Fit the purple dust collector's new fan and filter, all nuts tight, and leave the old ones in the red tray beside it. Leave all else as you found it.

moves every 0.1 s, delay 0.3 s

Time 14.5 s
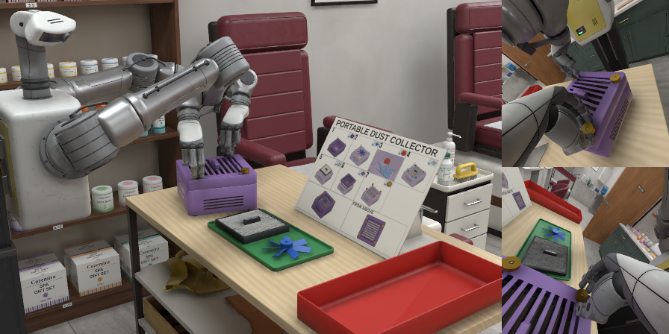C518 R459631657501600500499500400024t515531634i526571635m507571636r489543571e480547611 L482631709499600501519499598017t516467634i526433635m506434635r489454560e410570724

R500499499500491501500t500504499i499497500m500498499 L498499500499508499500t500501500i500499500m500499500e509502495
R500500499500468500500t501510497i500494499m500496498r500500497 L499499500500532499500
R500500499500452500500t501508498i500495499m500497498e482488516 L499498499501549499500t500501500i500499500
R500499499500445500500t500508498i500495498m500496498r500500497 L499498498500556500500t500502500m500500499
R500499499500443499500t500509497i499494498r500500497 L499498498501557501500t499504500i500498500m500499499
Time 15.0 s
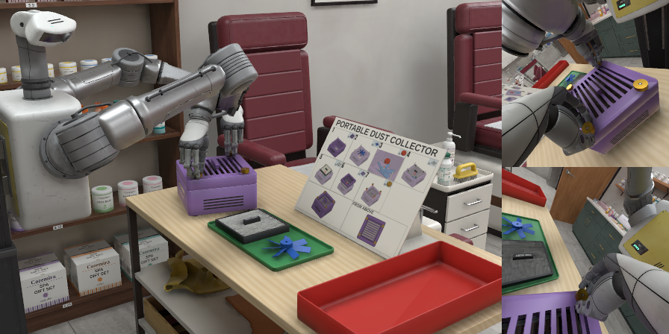C518 R460631657500600500471500404019t516533634i525570636m507567636r489543571e485551607 L482631710500600500489500599019t516467634i526431635m506432636r489453560e398566732

R500499499501443499500t501510497m500494498r500500497 L499498498502557501500i500496500m500497499
R500499499501443500500t501512496i499493498m500494497r500500497e494480494 L499498498502557501500i500497500
R500499500500444500500t501512496r500501497 L499499497502557501500
R500499500500444499500t501512496r500501497 L500499498502557501500t500501500m501498500r500502505
R500498500501444499500t501513496r500501497 L500499499502557501500i499499500
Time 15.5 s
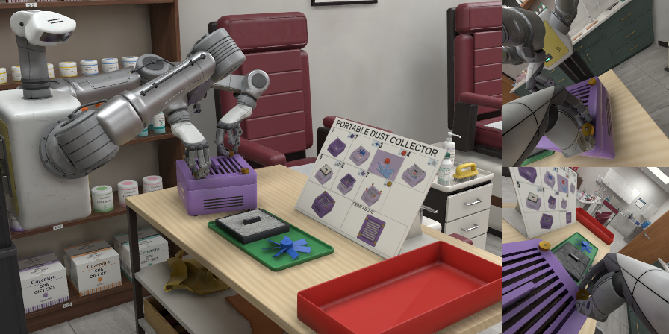C518 R459631656500600500566500425018t516534634i526569635m507567635r489543566e478542611 L481631710501600499579499561026t515471634i526428635m506429635r489453560e420570715

R500498501501443500500t501513496e515486468 L499500499502557501500t500499500i499501500m501501500r500503510
R500499501500443500500t501513496m500495498r500501498 L499500499501557500500t501496500i499504500m500504500e495467495
R499498501501445500500t501513497 L499499499501556500500i500504500
R499498501501452500500t501513497m500496499r500502499 L499499500501550500500i500504500m500504500
R499498500501462500500t501511497i499496499m500497499 L499499500501539500500t500502500i500504500m500504500
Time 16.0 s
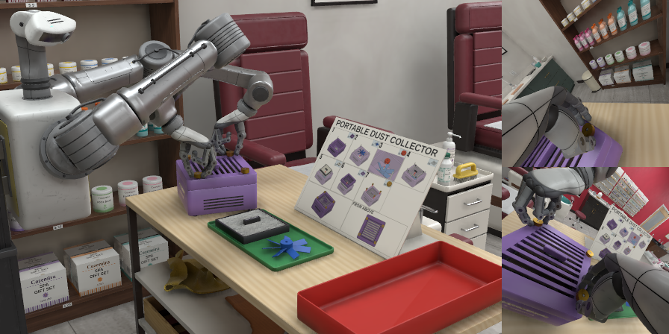C518 R460631656500600499598500520017t516533634i526568635m507566634r489545562e480533601 L482631710500600500593500463028t515471634i525427635m507427635r489456568e425559705

R499498501501485500500t500504499i500499500m500499500r500500501 L498499500500515500500i500504500m500504500
R499498501501509501500t500500499i500501500m500500499r500499501e497499506 L498499500500491500500t500498500i500500499m500500499
R499498501500533501500t500499500m500501500 L499499501500467500500t501491498i500502499m500502499r500500498
R499498501500550501500i500501500 L499500500500451499500t501486497i499504499m500504498r500500497
R498499501500557500500t500501500i500502500m500501500e477506545 L498501500500445499500t501486496i499505499r500500497
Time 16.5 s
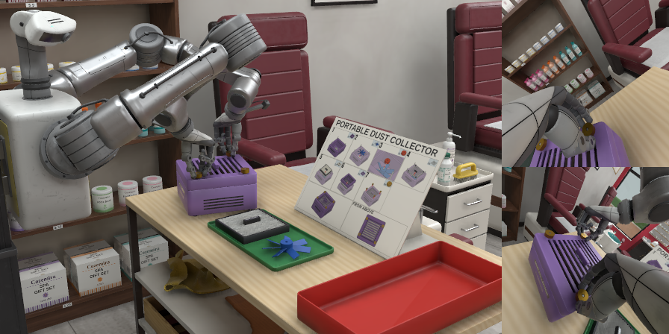C518 R460631656501600500569499572019t516532634i526568635m507566635r489546561e489532583 L482631709500600500555500416022t515471634i526433635m507433635r489457571e419546707

R498499500499558499500t500499499i500504500m500503499 L498500500500444500500t501487497i499505499m499507498r500500497
R498499499499558499500t500498499m500503499 L498500500500443500500t501487497r500500497
R499499499499558500500t500498499i500502500 L499501500500443500500t501487497r500500497
R499500499499558500500t500499500i500501500m500503500r500499502e494520522 L499501500499443500500t501488496i499505498m500507497r500500497
R499500498499558500500m500502501r500499505 L499501500499443499500t500488497r500499497
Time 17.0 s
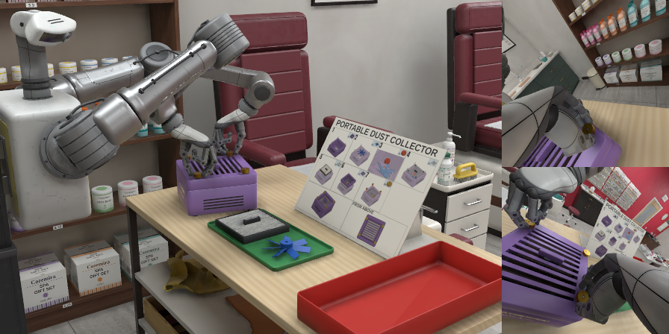C518 R460630657500600500600500490024t515530634i526571635m507569634r489546561e480533601 L482631710500600500600500492018t516467634i525434635m506433635r489456567e426560705

R499501498500558500500t500500501i500501500m500502501r500499506 L498501500500443499500t500489497i499506498r500499497e474510531
R499501499500558500500i500499500m500500501r500499508 L498500500500443499500t500489497
R500501498499558500500t500503500i500496500m500496500 L499500500499442499500t500489497r500499498
R500501498499556500500t501504500m500495500 L499500500499444499500t500489497
R500500498499550500500t501504500i500496500m500495500e517515488 L499500500499450499500t500489497r500499499e456492528
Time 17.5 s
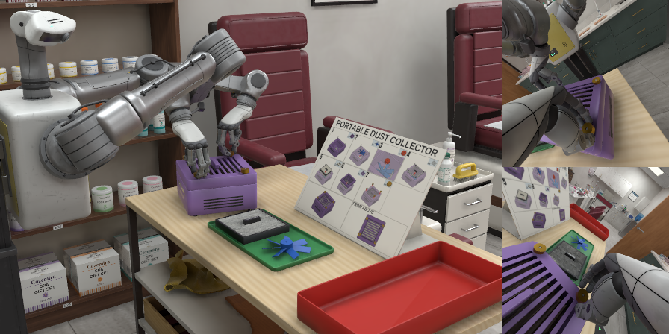C518 R460631657500600501541501409029t515528634i526573635m507573635r489544567e478543611 L482631710500600501558499582017t516466634i525434635m506432635r489456562e419570716

R500500499500540501500t501503500i500496500m500495500 L499500500499461499500t500492498i499505499m500506498
R500499499500517501500t501503500i500498500m500500499 L499499500499484499500t500497499i500502499m500502499
R500500499500492501500t500503499m500497498 L499499500499508499500t500501500i500499500m500499500r500501500
R499500499500468500500t501508498i499497499m500495498r500500497 L499499500499532499500
R499499499500452500500t501512497i499494498m500492498 L499499499500548500500t500501500i500499500m500499500
